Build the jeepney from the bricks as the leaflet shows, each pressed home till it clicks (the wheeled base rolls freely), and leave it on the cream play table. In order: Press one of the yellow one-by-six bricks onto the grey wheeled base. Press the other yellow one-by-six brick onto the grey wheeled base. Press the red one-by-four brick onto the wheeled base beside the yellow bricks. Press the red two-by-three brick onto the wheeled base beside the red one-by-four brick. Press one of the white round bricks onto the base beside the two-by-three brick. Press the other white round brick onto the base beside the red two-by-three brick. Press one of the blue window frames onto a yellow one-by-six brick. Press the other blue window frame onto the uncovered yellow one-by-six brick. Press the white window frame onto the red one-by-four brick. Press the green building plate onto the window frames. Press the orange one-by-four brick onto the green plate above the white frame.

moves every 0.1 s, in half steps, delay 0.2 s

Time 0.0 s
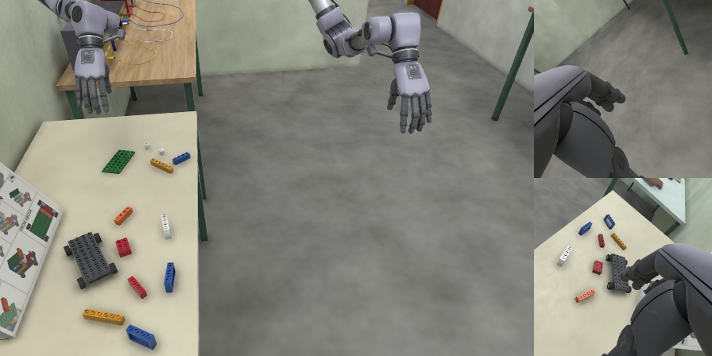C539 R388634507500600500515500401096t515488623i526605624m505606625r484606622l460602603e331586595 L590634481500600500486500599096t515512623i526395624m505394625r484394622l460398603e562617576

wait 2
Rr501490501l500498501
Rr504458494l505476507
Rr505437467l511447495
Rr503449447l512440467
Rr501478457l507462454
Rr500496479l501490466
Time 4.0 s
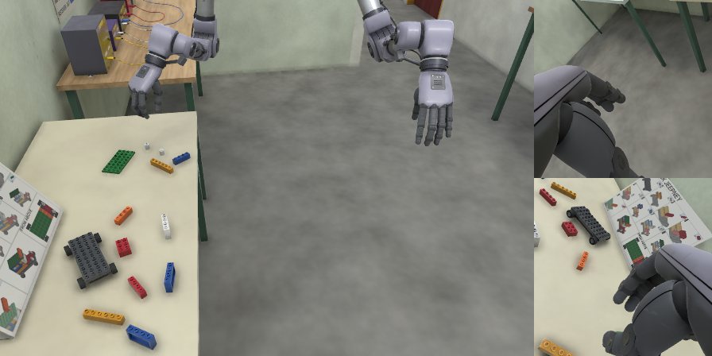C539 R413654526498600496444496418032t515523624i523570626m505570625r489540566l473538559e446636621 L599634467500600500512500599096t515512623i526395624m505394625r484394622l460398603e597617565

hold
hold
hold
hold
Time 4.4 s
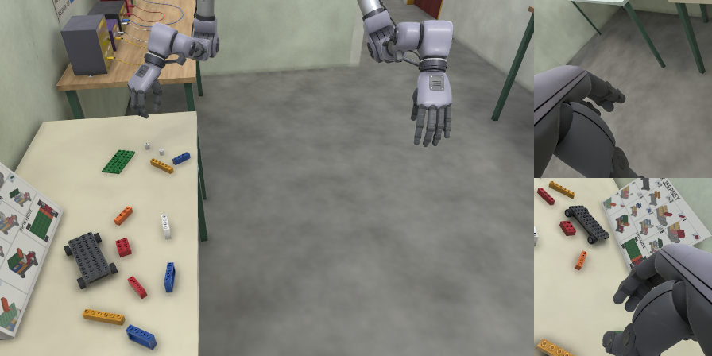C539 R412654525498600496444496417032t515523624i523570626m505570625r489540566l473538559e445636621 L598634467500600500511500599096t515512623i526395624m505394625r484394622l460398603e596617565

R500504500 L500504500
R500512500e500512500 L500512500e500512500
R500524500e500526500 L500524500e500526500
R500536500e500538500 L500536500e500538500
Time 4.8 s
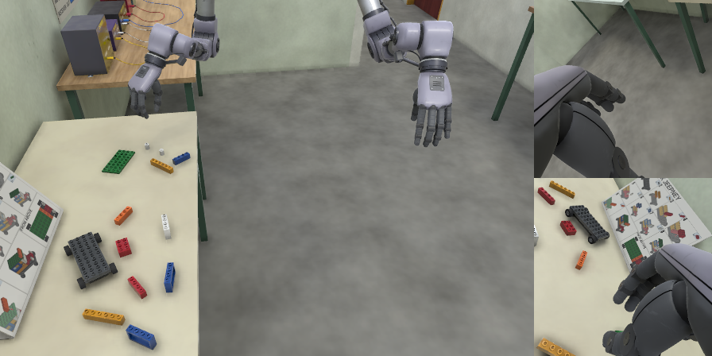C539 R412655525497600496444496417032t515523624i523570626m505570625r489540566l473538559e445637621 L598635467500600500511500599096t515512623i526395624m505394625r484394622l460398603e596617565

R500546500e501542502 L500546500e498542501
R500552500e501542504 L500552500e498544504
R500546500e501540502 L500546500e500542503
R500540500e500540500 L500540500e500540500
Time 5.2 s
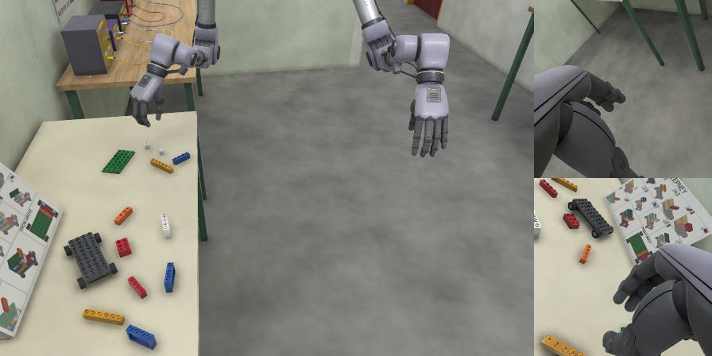C539 R412664525497600496444496417032t515523624i523570626m505570625r489540566l473538559e445645621 L598644467500600500511500599096t515512623i526395624m505394625r484394622l460398603e596626566

R500538500e500540500 L500538500e500540500
R500542500e500542500 L500542500e500542500
R501544502e500542500 L500544500e500544500
R500542500e500542500 L500542500e500542500
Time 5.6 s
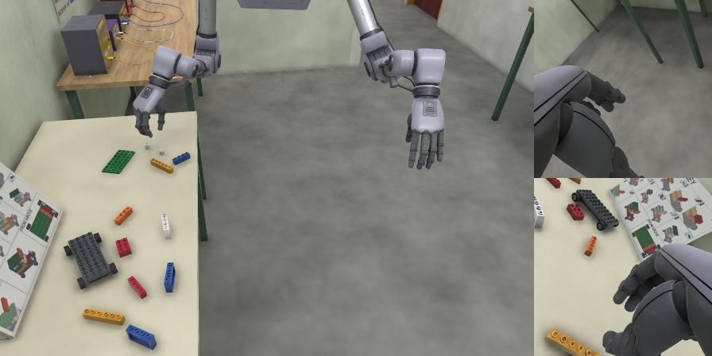C539 R412673525497600496444496417032t515523624i523570626m505570625r489540566l473538559e445654621 L598654467500600500511500599096t515512623i526395624m505394625r484394622l460398603e596635566

R500542500e500542500 L500540500e500542500
R500540500e500542500 L500540500e500542500
R500538500e500542500 L500540500e500540500
R500540500e500542500 L500542500e500542500
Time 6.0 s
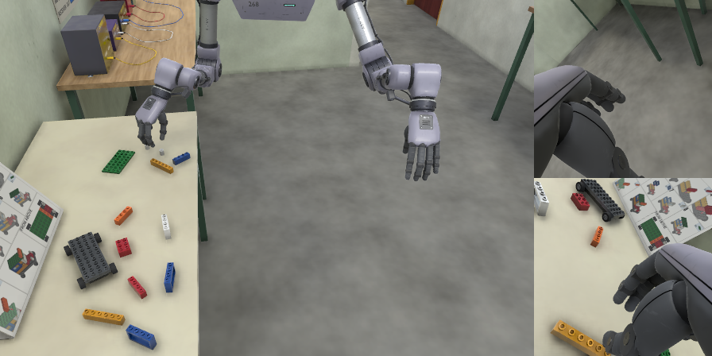C539 R412682525497600496444496417032t515523624i523570626m505570625r489540566l473538559e445663621 L598662467500600500511500599096t515512623i526395624m505394625r484394622l460398603e596644566

R500540500e500540500 L500538500e500540500
R500540500e500540500 L500538500e500540500
R500540500e500540500 L500538500e500540500
R500534500e499540498 L500534500e500538497
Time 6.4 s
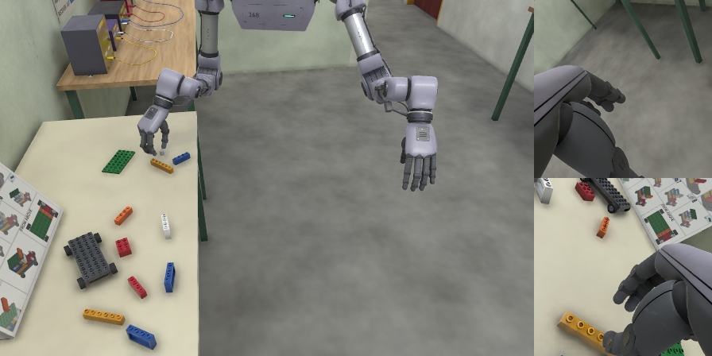C539 R412691525497600496444496417032t515523624i523570626m505570625r489540566l473538559e445672621 L598671467500600500511500599096t515512623i526395624m505394625r484394622l460398603e596653566

R500524500e498536494 L500524500e502534496
Re498520497 L500510500
hold
hold
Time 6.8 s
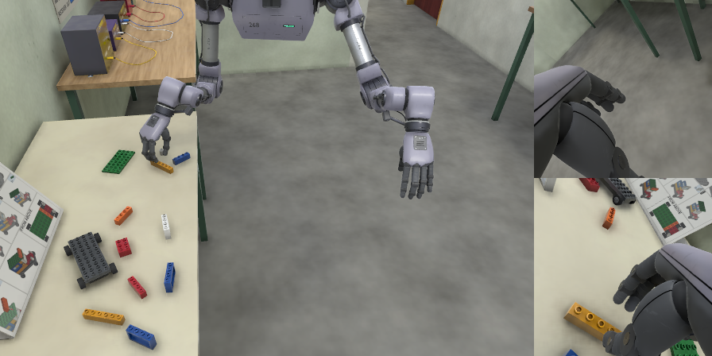C539 R412696525498600496444496417032t515523624i523570626m505570625r489540566l473538559e445679621 L598676467500600500511500599096t515512623i526395624m505394625r484394622l460398603e596660565

L500504500
hold
R500502500
R500510500
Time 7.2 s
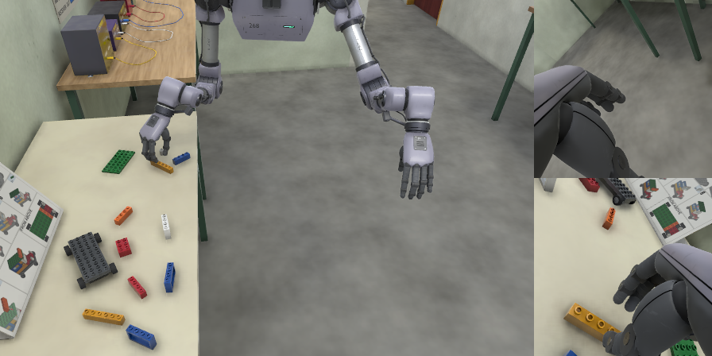C539 R412696525497600496444496417032t515523624i523570626m505570625r489540566l473538559e445679621 L598676467500600500511500599096t515512623i526395624m505394625r484394622l460398603e596659565

R500518503
R500528503
R500536503t500501500i500497500m500499500
R498534501t500504500i499494500m500495500
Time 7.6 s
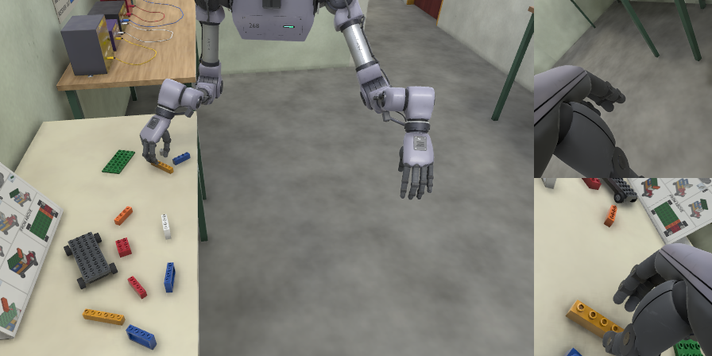C539 R412700526498600497444496417032t515523624i523570626m505570625r489540566l473538559e445679622 L598676467500600500511500599096t515512623i526395624m505394625r484394622l460398603e596659565

R500522500t500505500i499493499
R500510500i499493499m500495500
R500504500t500504500i499494500m500495500
Rt500504500m500495500
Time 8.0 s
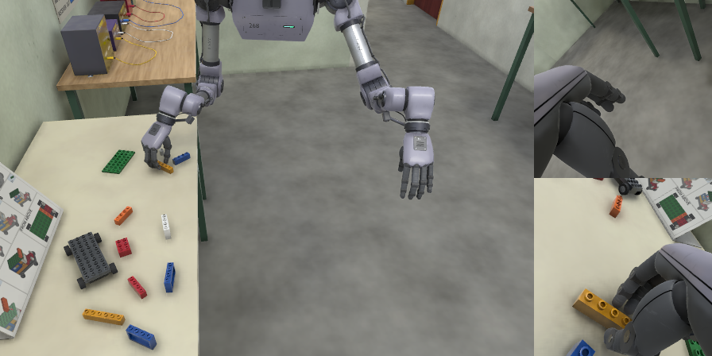C539 R412705526497600496444496417021t515528624i522563625m505565625r489540566l473538559e446679624 L598676467500600500511500599096t515512623i526395624m505394625r484394622l460398603e596659565

Rt500504500i500495500m500495500
Rt500504500i499494500m500495500
Rt500499500i500499500m500495500
Rt500501500i500498499m500499500
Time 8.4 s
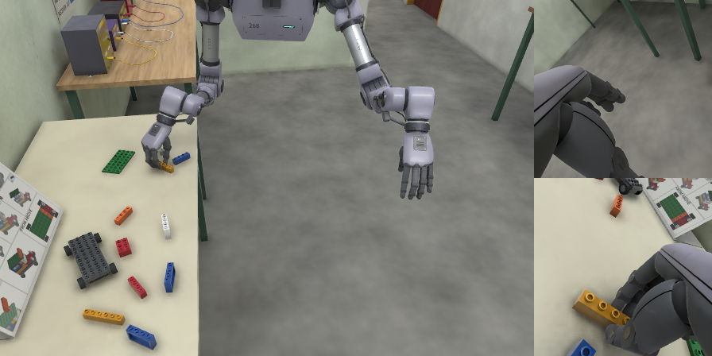C539 R412705526497600496444496417013t515530625i521558626m505559626r489540566l473538559e446679624 L598676467500600500511500599096t515512623i526395624m505394625r484394622l460398603e596659565

Rt501512497i499493498m500496498r500500499l500500499
R500500500t502524492i499488496m500492495r500500497l500500497
R500490500t504533486i499483493m500486492
R500478500500502500500r500500497
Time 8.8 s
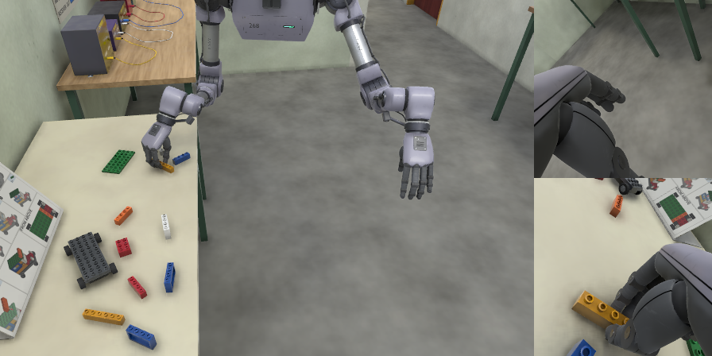C539 R412705526498600496444496417011t515531624i521557626m505558625r489540565l473538558e446679624 L598677467500600500511500599096t515512623i526395624m505394625r484394622l460398603e596659565

R492464496i499482492m500486493r500500497l500500498
R480454490500506500500r500500497l500500498
R453456478500512500500r500500497l500500498
R429470466500518500500r500501497l500501498
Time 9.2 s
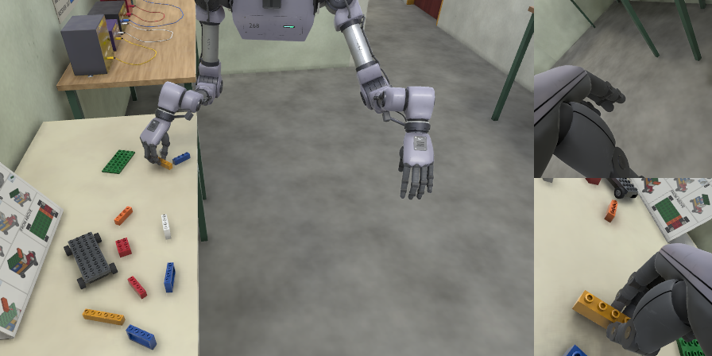C539 R410698525497600496442496419010t515532624i521557626m505557625r489540561l473538555e443679621 L599677467500600500511500599096t515512623i526395624m505394625r484394622l460398603e596659565

R410482458500522500500
R402488454500526500500r500501498l500501498
R399492454500526500500
R401492453498526501500
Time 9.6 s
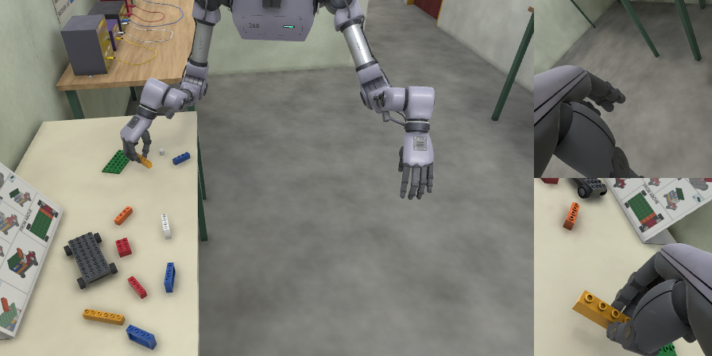C539 R392693517497600497430496429010t515532624i521557626m505557625r488541558l473539553e427674611 L598677467500600500511500599096t515512623i526395624m505394625r484394622l460398603e596659565

R402492454498526501500r500501499l500501498
R399492454498526501500
R401492453500526500500
R401492453501526502500r500501499
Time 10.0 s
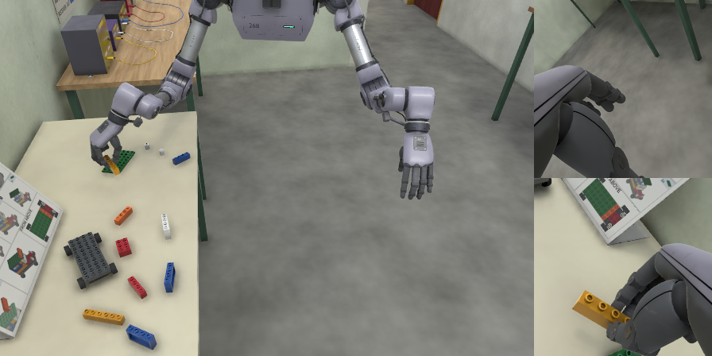C539 R370692507497600497417496444010t515532624i521557626m505557625r488542557l472540551e416667598 L598677467500600500511500599096t515512623i526395624m505394625r484394622l460398603e596659565

R404492453500526503500
R410492455498524501500
R430494465498518501500
R452496477500512503500
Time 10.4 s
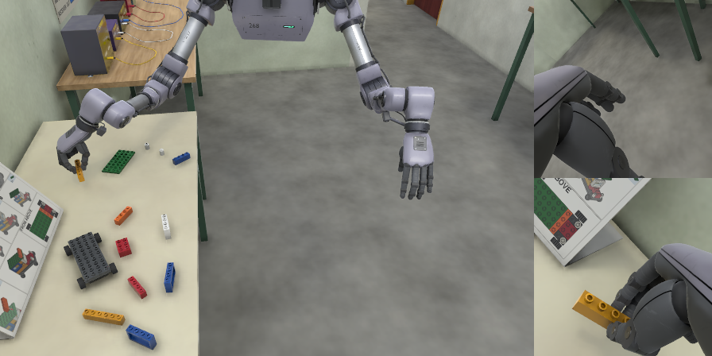C539 R349690498497600498408497461010t515533624i521557626m505557625r488543556l472540551e411655581 L598677467500600500511500599096t515512623i526395624m505394625r484394622l460398603e596659565

R477500490500506503500
R495502496
hold
hold
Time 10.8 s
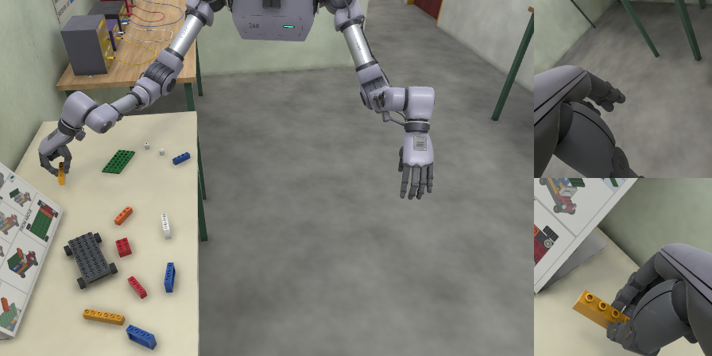C539 R343689495497600498406496466009t515532624i521557626m505557625r488543556l472540551e410650574 L598677467500600500511500599096t515512623i526395624m505394625r484394622l460398603e596659565

hold
hold
B502500503
B510501515
B522503533
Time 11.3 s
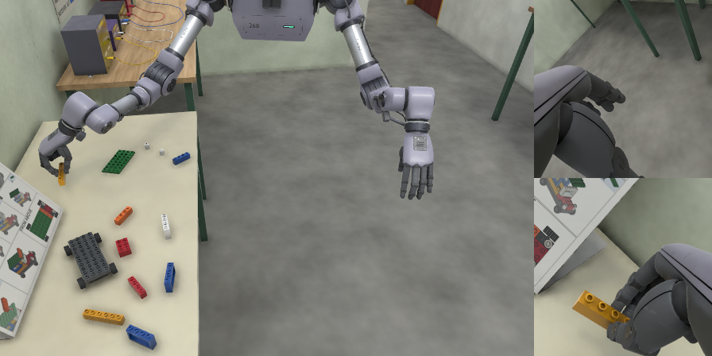C539 R343689495496600498406496466009t515532624i521557626m505557625r488543556l472540551e410650574 L599677467500600500511500599096t515512623i526395624m505394625r484394622l460398603e596659565

B533506549
B539508559
B541508561
B537506555
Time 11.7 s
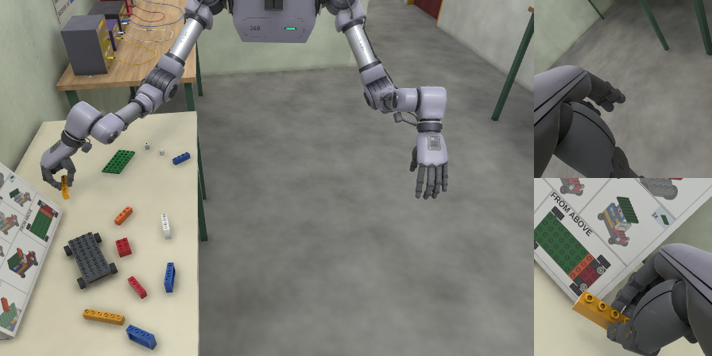C539 R358689467496600497410496456009t514532624i521557626m505557625r488543556l472540551e419650549 L615677467500600500501500600096t515512623i526395624m505394625r484394622l460398603e605659565

B527504541
B515503524
hold
hold
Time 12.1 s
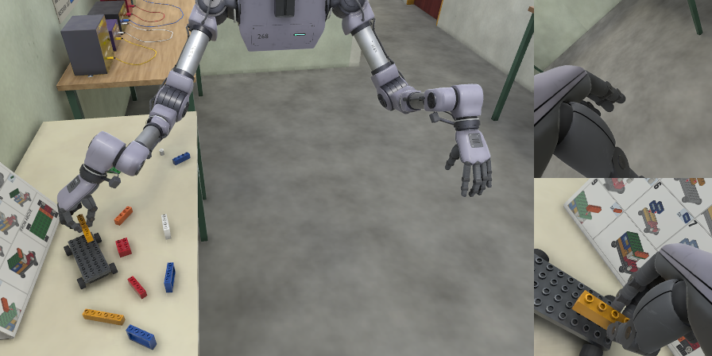C539 R385689431497600497418495443009t514532624i521557626m505557625r488543556l472540551e431650525 L640676469500600500486500599096t515512623i526395624m505394625r484394622l460398603e613659565

hold
R499498498500500500500
hold
R502500499
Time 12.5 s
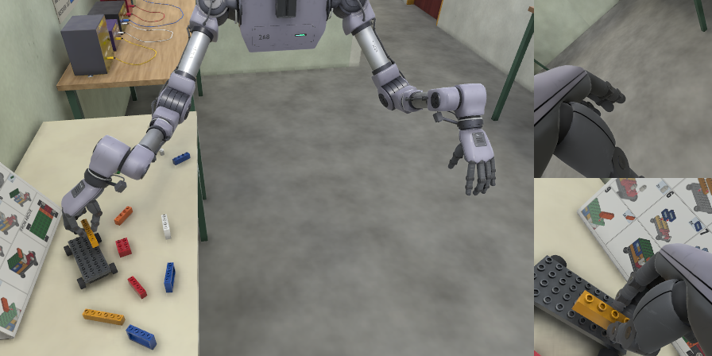C539 R385689432497600497418496443009t514532624i521557626m505557625r488543556l472540551e430650526 L640677471500600500486500599096t515512623i526395624m505394625r484394622l460398603e613659565

hold
hold
hold
R502508499t506531487i498481492m500487494
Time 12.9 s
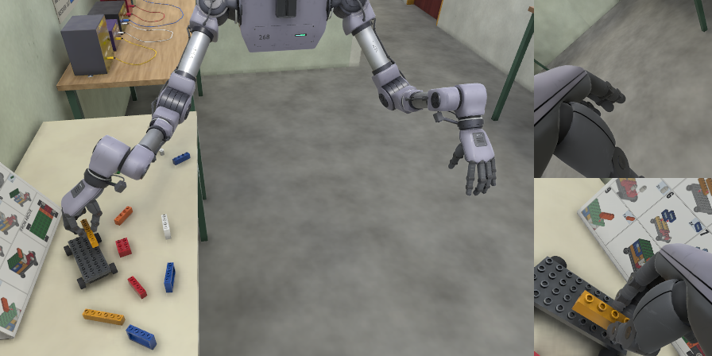C539 R386689432497600497418496443009t514532624i521557626m505557625r488543556l472540551e431650526 L640677470500600500486500599096t515512623i526395624m505394625r484394622l460398603e613659565

R503518500497498500500
R503524500496498501500
R501522502
R501514502498500501500
